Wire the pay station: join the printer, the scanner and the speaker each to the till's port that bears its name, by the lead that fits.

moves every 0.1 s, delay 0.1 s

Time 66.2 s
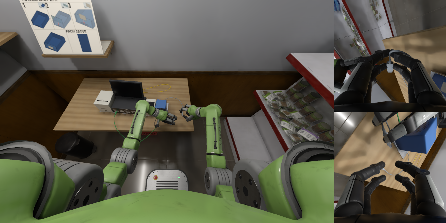C558 R537671355467581549456441568021t518482646i518519646m482518646r482482646e555627248 L516680341575566495439572534000t519504646i518495647m482487646r482513646e460632268

R506503512491539496500
R507503511491539497500
R506503511490539498500
R505504509490539500500
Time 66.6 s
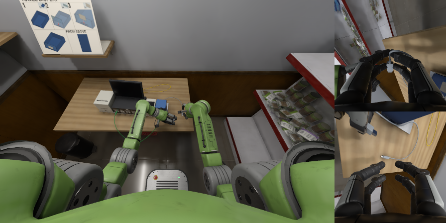C558 R540673360498588547498453588021t518482646i518519646m482518646r482482646e553624254 L516680341575566495439572534000t519504646i518495647m482487646r482513646e459632268

R503504508490539501500
R501506505490539503500
R497508503490539505500
R495510501490538506500
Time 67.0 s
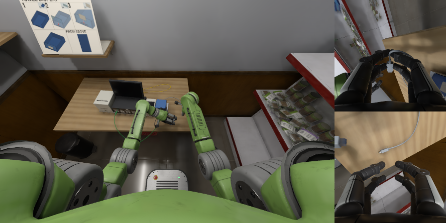C558 R542675362515594532542465584021t518482646i518519646m482518646r482482646e549619269 L516680341575566495439572534000t519504646i518495647m482487646r482513646e460632268

R494510499491538508500
R494510498492538509500
R493511497493538511500
R493511497494538511500
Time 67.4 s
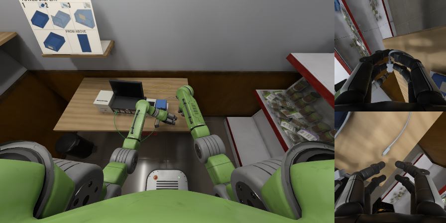C558 R539681361514599508587483547021t518482646i518519646m482518646r482482646e547613281 L516680341575566495439572534000t519504646i518495647m482487646r482513646e460632267

R495510497496534510500
R496508497498530509500
R496507497500524508500
R497505498500518506500e503504500 Le500499502
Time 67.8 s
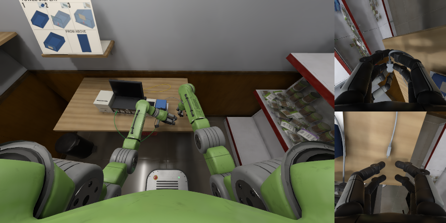C558 R537685360504600500599496510021t518482646i518519646m482518646r482482646e548611284 L516680341575566495439572534000t519504646i518495647m482487646r482513646e460632267

R499503498500510504500e502503500
hold
hold
hold
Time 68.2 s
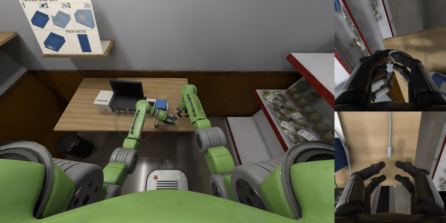C558 R536686360500600500600500497021t518482646i518519646m482518646r482482646e549612285 L516680341575566495439572534000t519504646i518495647m482487646r482513646e460631267

hold
hold
hold
hold
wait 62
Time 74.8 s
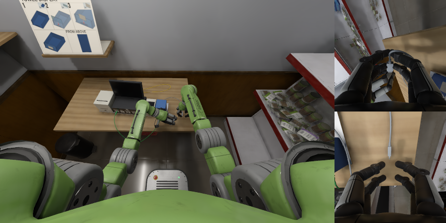C558 R536686360500600500600500497021t518482646i518519646m482518646r482482646e549612284 L516680341575566495439572534000t519504646i518495647m482487646r482513646e460631267

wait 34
R499511498500502500500
R498522498500504500500
R498529498500504500500
R499526500501503500500
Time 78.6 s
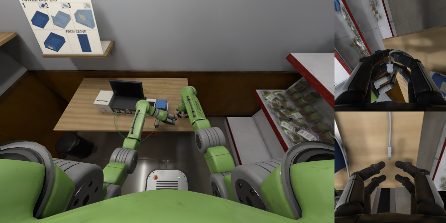C558 R535693360500600499600500493021t518482646i518519646m482518646r482482646e548614286 L516680341575566495439572534000t519504646i518495647m482487646r482513646e460631268

R500521499
R500515498
R500507498
R500502499
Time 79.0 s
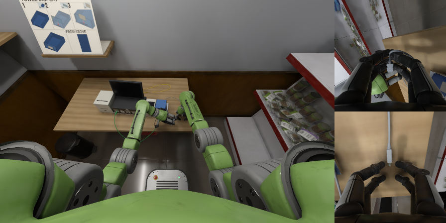C558 R535700360500600500600500492021t518482646i518519646m482518646r482482646e548616286 L516680341575566495439572534000t519504646i518495647m482487646r482513646e460631267

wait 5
Rm500501501r500499501
hold
hold
hold
hold
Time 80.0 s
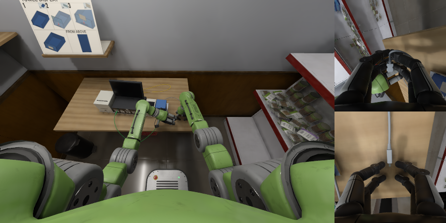C558 R535700360500600500600500492021t518482646i518519646m482518647r482481646e548616287 L516680341575566495439572534000t519504646i518495647m482487646r482513646e460631268

hold
hold
hold
hold
hold
hold
Rr500498501
hold
hold
hold
Rr500498500
hold
Rm500502501
hold
hold
hold
hold
hold
hold
Rr500499501
hold
Rr500500501
hold
Rm500502501
hold
Rr500499500
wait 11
Rm500503500
Rr500500499
Rr500500499
Rr500500501
Rm500502501r500500501
hold
hold
Rm500501501
hold
hold
Rm500501501
hold
hold
Rm500501501
hold
hold
Rm500501501
hold
hold
hold
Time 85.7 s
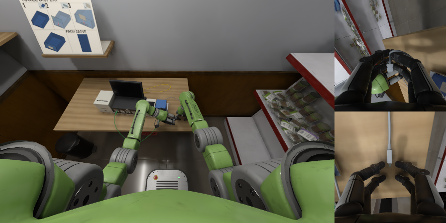C558 R535700360500600500600500492021t518482646i518519646m482519646r482482647e548616287 L516680341575566495439572534000t519504646i518495647m482487646r482513646e460631268

Rm500501500r500500499
hold
hold
R500501498500500500500
Rr500500501
hold
hold
Rm500500501
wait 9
Rt501504501i500497501m500495500r500505500
Ri500496501m500494500
Rt500505500i500496500r500506500
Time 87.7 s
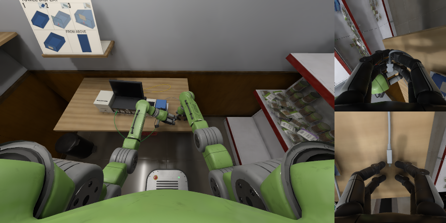C558 R535700360500600500600500492017t519485647i518517647m482517647r482484647e548616287 L516680341575566495439572534000t519504646i518495647m482487646r482513646e460631268

Rt500506500i500494500m500494500r500506500
Rt500506500i500494500m500494500r500506500
Rt500505500i500495500m500494500r500506500
Rt500506500i500494500m500494500r500506500
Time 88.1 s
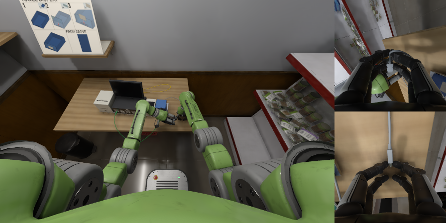C558 R535700360500600500600500492004t519491647i518511647m482509647r482491647e548616287 L516680341575566495439572534000t519504646i518495647m482487646r482513646e460631268

Ri500494500m500494500r500506500
Rt500504498i500494498m500495498r500505498
Rt500514491i500478488m500480488r500520488
Rt500524484i500465476m500467476r500533476
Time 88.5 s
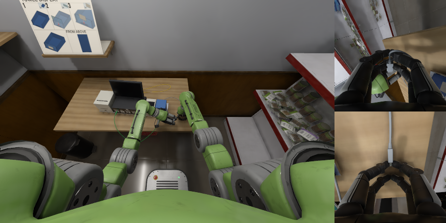C558 R535700360500600500600500492000t518493646i518508646m482506646r482495646e548617287 L516680341575566495439572534000t519504646i518495647m482487646r482513646e460631268

R500501498t500528481i500461471m500463471r500537471
Ri500462473m500464473
Rt500527483r500536473
hold
hold
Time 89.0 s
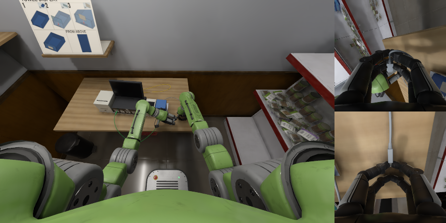C558 R535700360500600500600500492000t518494645i518508646m482505645r482496645e548617286 L516680341575566495439572534000t519504646i518495647m482487646r482513646e460631267

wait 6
R500495499 L495499499501499502500
R500482499 L483499499503498505500
R499467499500499500500 L469498499505496510500
R498454497500496499500 L456498498506493514500
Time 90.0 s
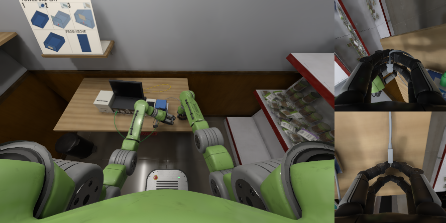C558 R535692359500600500600500493000t518494645i518508646m482505645r482496645e548614284 L507680341568573502431564534000t519504646i518495647m482487646r482513646e458631264

R496454492500488497500 L448498499506492517500
R491467485500476494500 L443499499506491519500
R488484479501467491500e493506480 L442499501506491520500e498498490
R487494476502462490500e495507487 L442499501505491521500e497503486
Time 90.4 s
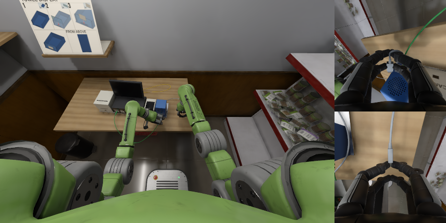C558 R533680355507600503597492522000t518494645i518508646m482505645r482496645e547612278 L487680342550586514415544530000t519504646i518495647m482487646r482513646e456631256

R487498476503461491500 L442499501504490521500
R487499475505461491500 L442499500504490521500
R487499475506462492500 L442500500503490521500
R487498478506462493500 L443504501502490521500
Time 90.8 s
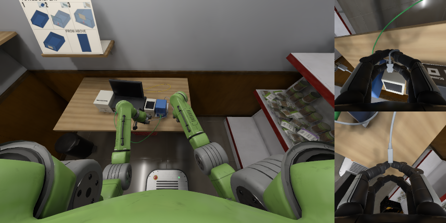C558 R528679345515598516569478569000t518494645i518508646m482505645r482496645e547615264 L462680342521595523403517519000t519504646i518495647m482487646r482513646e456632251

R485499482507462494500 L452513504501491518500
R483500487508462495500 L472526507501495512500
R480501493509462497500 L490533510
R478500499509462498500 L499528513
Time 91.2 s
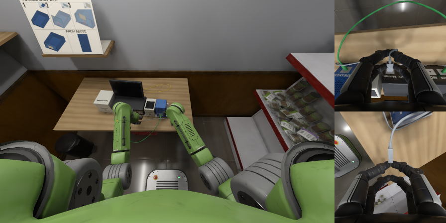C558 R519679341506593536517464592000t519494645i518508646m482505645r482496645e551619252 L448691346503597525401500511000t519504646i518495647m482487646r482513646e455634253

R477500502510462499500 L502516513
R476500503510462501500 L502507507
R476500503510461502500
R476499504510461503500
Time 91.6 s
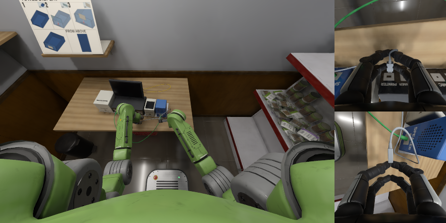C558 R510679342486588545474453584000t519494645i518508646m482505645r482496645e554623246 L448694349503597525401500511000t519504646i518495647m482487646r482513646e455635256

R477499505509462505500
R477500506508462506500
R476500507507461507500
R476501507506461508500
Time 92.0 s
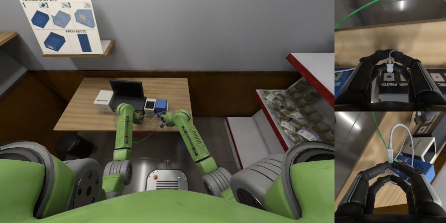C558 R497679345453580537436440549000t519494645i518508646m482505645r482496645e554626249 L448694349503597525401500511000t519504646i518495647m482487646r482513646e455635256

R477500508505463509500 L500499500
R479499507504467508500
R482498505503472507500
R486499503501477506500
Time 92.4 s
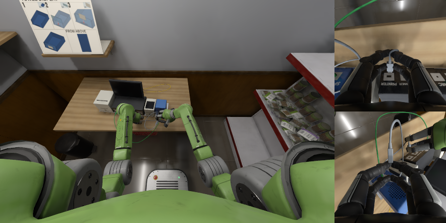C558 R488679347433573515429431515000t518494645i518508646m482505645r482496645e551627261 L448693349503597525401500511000t519504646i518495647m482487646r482513646e455635256

R491499502500484505500
R496499501500492502500
hold
hold
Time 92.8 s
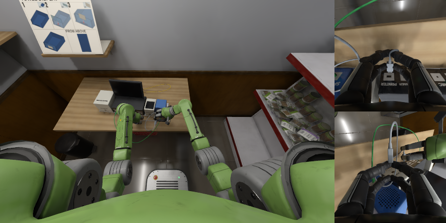C558 R486679347430571508430429508000t518494645i518508646m482505645r482496645e549626268 L448693349503597525401500511000t519504646i518495647m482487646r482513646e455635256

hold
hold
hold
hold
hold
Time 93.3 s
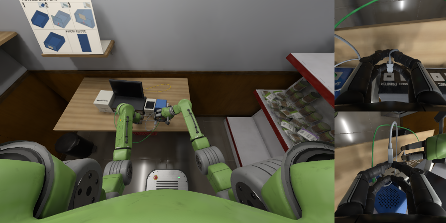C558 R487679348430571508429430508000t518494645i518508646m482505645r482496645e549626268 L448693349503597525401500511000t519504646i518495647m482487646r482513646e455635256

hold
hold
hold
hold
hold
Ri500462472
hold
hold
hold
hold
hold
hold
hold
hold
hold
hold
hold
hold
hold
hold
hold
hold
hold
hold
hold
hold
hold
hold
hold
hold
hold
hold
hold
hold
hold
hold
hold
hold
hold
hold
hold
hold
hold
hold
hold
hold
hold
hold
Rt500526484
hold
hold
hold
hold
hold
hold
hold
hold
hold
hold
hold
hold
hold
hold
hold
hold
hold
hold
hold
hold
hold
hold
hold
hold
hold
hold
hold
hold
hold
hold
hold
hold
hold
hold
hold
hold
hold
hold
hold
Ri500461471
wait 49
L502498507495501501500
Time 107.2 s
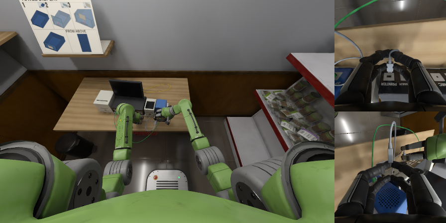C558 R487679348430571508429430508000t519494646i518508646m482505645r482496645e549626268 L448694349503597525401500511000t519504646i518495647m482487646r482513646e455635256

L504496514491501501500
L504496514493501501500
L502498509
L501499505
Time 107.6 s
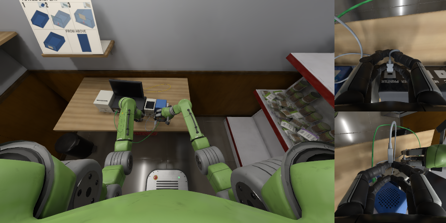C558 R487679347430571508429430508000t519494646i518508646m482505645r482496645e549626268 L449693353502599517401500513000t519504646i518495647m482487646r482513646e455632265

L501498504
L501499505
L501499507
L501499506
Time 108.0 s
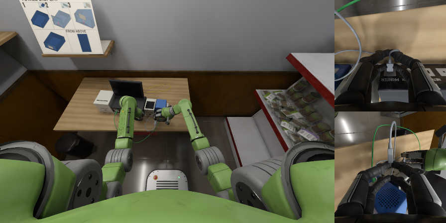C557 R487679348430571508429430508000t519494646i518508646m482505645r482496645e549626269 L450693356502599516401500513000t519504646i518495647m482487646r482513646e455632269

L501498505m500541473
hold
hold
hold
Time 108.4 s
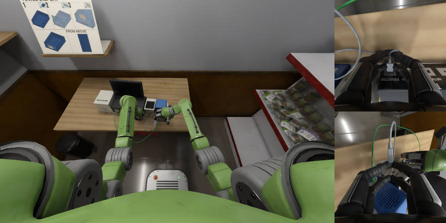C558 R487679348430571508429430508000t519494646i518508646m482505645r482496645e549626269 L450693356502599516401500513000t519504646i518495647m482487646r482513646e455632269

hold
L501498505
L501498507
L502497510
L502497512
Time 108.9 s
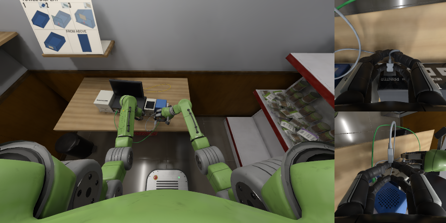C557 R487679348430571508429430508000t519494646i518508646m482505645r482496645e549626269 L450693357502599516401500513000t519504646i518495647m482487646r482513646e455631271

hold
hold
hold
L501499504
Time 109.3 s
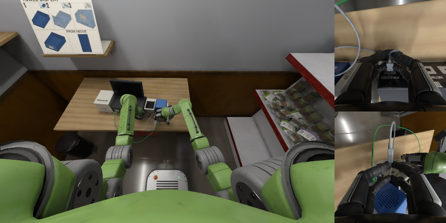C557 R487679348430571508429430508000t519494646i518508646m482505645r482496645e549626269 L450693359502599516401500513000t519504646i518495647m482487646r482513646e455631272

L501499500
L500499499
L500499498
hold
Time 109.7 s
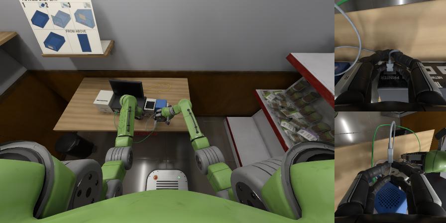C558 R487679348430571508429430508000t519494646i518508646m482505645r482496645e549626268 L450692357502599517401500513000t519504646i518495647m482487646r482513646e455632269

hold
hold
hold
L501499498
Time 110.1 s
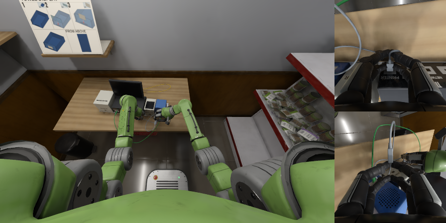C558 R487679347430571508429430508000t519494646i518508646m482505645r482496645e549626268 L450692357502599517401500512000t519504646i518495647m482487646r482513646e455632269

hold
hold
Lt499476484i500537473m500537477r500464477
Lt499496494i500514489m500517490r500484491
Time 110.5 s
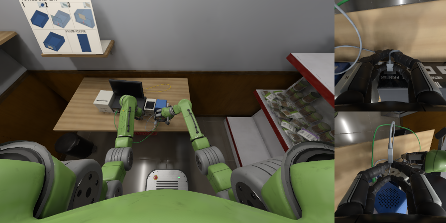C558 R487679347430571508429430508000t519494646i518508646m482505645r482496645e549626268 L450692356502599517401500512000t519504646i518495647m482487646r482513646e455632268

Lt500518500i500485498m500491499r500509499
Lt500521501i500473500m500481501r500519501
Lt500528502i500470502m500479501r500521501
Lt500525501i500481502m500484501
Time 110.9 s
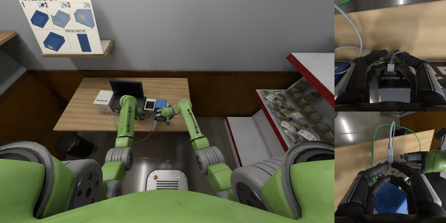C558 R486679347430571508430429508000t519494646i518508646m482505645r482496645e549626268 L450692356502599517401500513039t518527646i518471647m482470647r482530647e455632268

Lt500520499m500494500r500506500
Lt500513499i500499500m500499500r500501500
Lm500501500r500498500
Lt500503500
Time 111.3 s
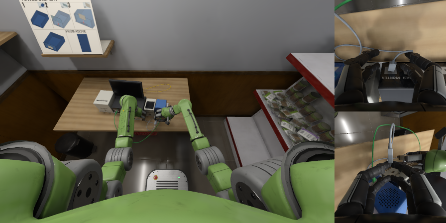C558 R486679347430571508429430508000t519494646i518508646m482505645r482496645e549626268 L450692356502599517401500513057t518541645i518468647m482467647r482533647e455632269

Lt500500501m500501500
Lt500498501
Lt500497501
Lt500496501
Lt500496501
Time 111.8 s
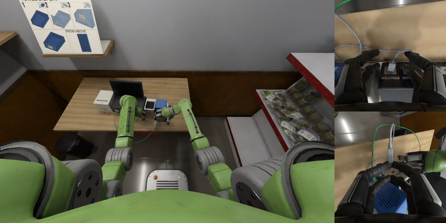C558 R486679347430571508429430508000t519494646i518508646m482505645r482496645e549626268 L450692356502599517401500513054t518538646i518468647m482468647r482532647e455632269

Lt500496501
hold
Lt500498500
hold
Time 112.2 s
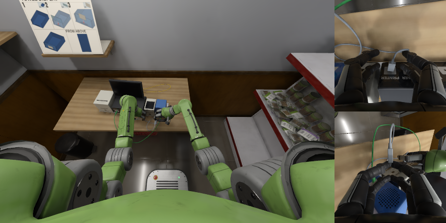C558 R487679347430571508429430508000t519494646i518508646m482505645r482496645e549626268 L450692356502599517401500513049t518533647i518468647m482468647r482532647e455632269

L501498499
L503494498
L505490498
L504486498
L502484499
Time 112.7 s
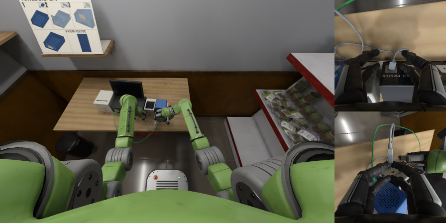C558 R487679347430571508429430508000t519494646i518508646m482505645r482496645e549626268 L451689356502598517401500513048t518532647i518468647m482468647r482532647e455631268

L501484499
L501487499
L500492499
hold
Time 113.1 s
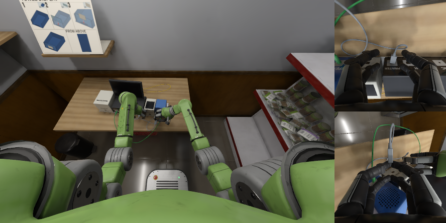C558 R487679347430571508429430508000t519494646i518508646m482505645r482496645e549626268 L451684356502598517401500513048t518532647i518468647m482468647r482532647e455630268

hold
hold
hold
R503499496499507496500e501505490 L498490491499493500500
R506498493498516491500e501506479 L495482483497485500500
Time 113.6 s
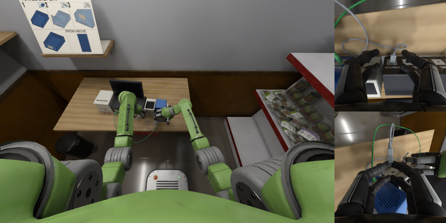C558 R487679347430571508429430508000t519494646i518508646m482505645r482496645e549627266 L451684356502599517401500512048t518532647i518468647m482468647r482532647e455629268

R508498490496525487500t500525485i500461470 L494482480496475499500e500495494
R510496489494530484500e500499485 L496488484496466498500e500494499
R511497489492533483500 L498495489496460497500
R511496491490535484500 L499498493496459497500
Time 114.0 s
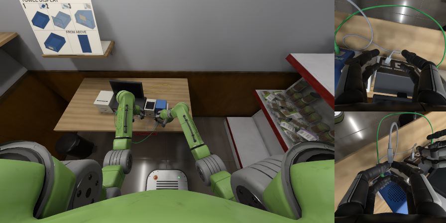C558 R491680345452584524425446539000t519494646i518508645m482505645r482496645e549629258 L449679350498599512404501473048t518532647i518468647m482468647r482532647e455628266

R512498492488535485500 L499500495497458496500
R512497492485535487500 L499499495498458495500
R512498491483535489500 L499499494499458495500
R512497491482535490500 L499499493499459496500
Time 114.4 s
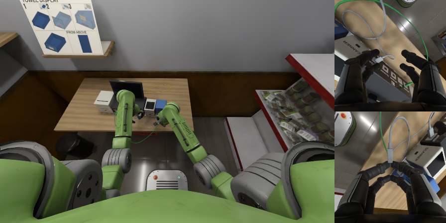C558 R497679341486597522452474584000t519494646i518507645m482505645r482496645e545623260 L449679347499600507442505419048t518532647i518468647m482468647r482532647e455625266

R511498491481535493500 L499498492500459496500
R509498492480535497500 L499498492501458495500
R507499491479534502500 L501498493501458495500
R505500491478534506500 L505498494499459496500
